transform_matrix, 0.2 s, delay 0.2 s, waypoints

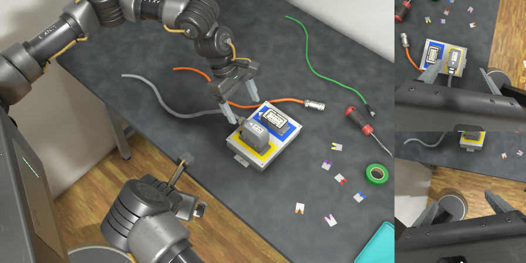R 385 -90 327, 24 35 -91, 75 -66 -6, 110. L 658 124 204, 20 -46 -86, -92 -39 -1, 84. Camera 314 -449 1183, 18 49 -86, 92 -40 -4
right matrix: 0.622 0.746 0.239 0.385 0.662 -0.663 0.348 -0.090 0.418 -0.058 -0.907 0.327; gripper: 0.110
left matrix: 0.336 -0.920 0.204 0.658 -0.796 -0.393 -0.461 0.124 0.504 -0.007 -0.864 0.204; gripper: 0.084

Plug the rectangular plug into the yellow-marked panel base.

right matrix: 0.622 0.746 0.240 0.385 0.662 -0.664 0.348 -0.090 0.418 -0.057 -0.906 0.327
left matrix: 0.337 -0.921 0.193 0.642 -0.796 -0.389 -0.463 0.136 0.502 0.002 -0.865 0.231; gripper: 0.090
